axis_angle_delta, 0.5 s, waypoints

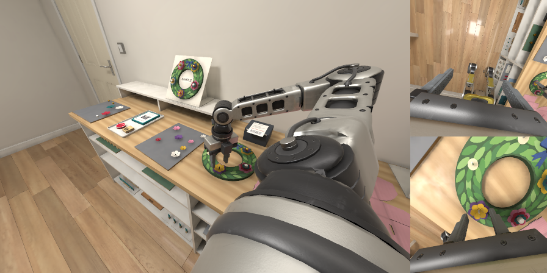R 260 -424 55, 0 0 -100, -50 -87 0, 47. L 389 106 395, 0 0 -100, 0 -100 0, 110. Base. Head -56 35. Camera 89 -73 446, 46 -68 -57, -83 -56 0

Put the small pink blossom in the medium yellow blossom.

right position: 9.5 -3.7 2.4; rotation: 0.01 0.00 -1.00 14.3; gripper: 4.1
left position: 0.0 0.0 0.0
head: 0.1 0.0
